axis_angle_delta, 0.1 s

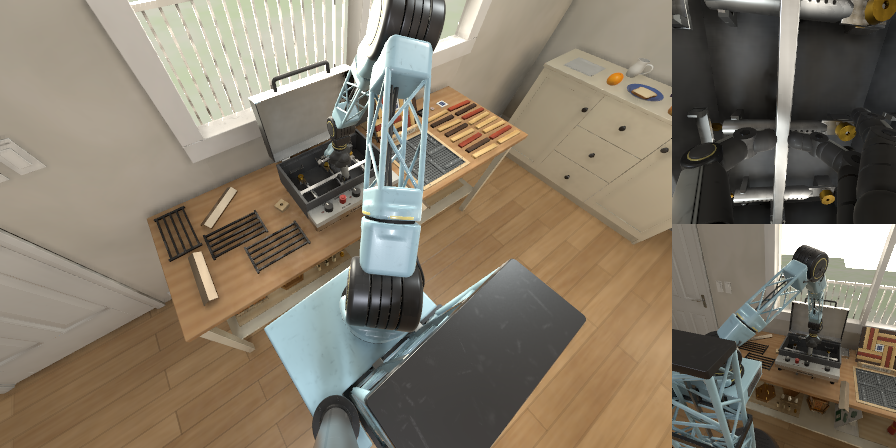R 637 -328 97, 8 0 -100, 100 -5 8, 12, tips 0 -21 158, 30 96 176, 0 14 160, -30 95 176. Base. Camera -5 162 956, 42 -32 -85, -60 -80 0

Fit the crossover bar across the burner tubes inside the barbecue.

position: 0.0 0.0 0.6; rotation: 0.18 0.72 0.67 0.1; gripper: 1.3; thumb: 0.0 -0.1 0.0; index: 0.0 0.0 0.0; middle: 0.0 0.1 0.0; ring: 0.0 0.0 0.0
